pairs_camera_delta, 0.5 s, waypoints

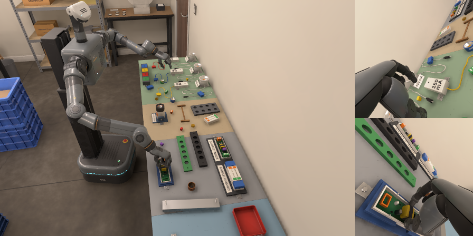R -72 261 1240, 4 93 37, 100 -2 -6, 14, tips 17 25 123, 25 66 125, 6 45 63, -14 42 57. L -82 -412 1853, 35 69 63, -85 -6 53, 38, tips 17 -9 124, 27 -84 125, 6 -43 75, -13 -40 67. Base. Camera 1050, 0 -76 -65

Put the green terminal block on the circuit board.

R: position x=+0 y=-46 z=-31 rotation rx=+1.4 ry=+0.5 rz=-2.7 grip=+15 thumb thumb_x=+0 thumb_y=-9 thumb_z=+0 index index_x=+1 index_y=+11 index_z=+0 middle middle_x=+0 middle_y=-1 middle_z=+9 ring ring_x=+0 ring_y=-2 ring_z=+8 | L: position x=-4 y=+45 z=-41 rotation rx=+6.1 ry=+21.6 rz=+19.1 thumb thumb_x=+0 thumb_y=+0 thumb_z=+0 index index_x=+1 index_y=+0 index_z=+0 middle middle_x=+0 middle_y=+0 middle_z=+0 ring ring_x=+0 ring_y=+0 ring_z=+0 | base forward=+0 left=+0 turn_left=+0.0
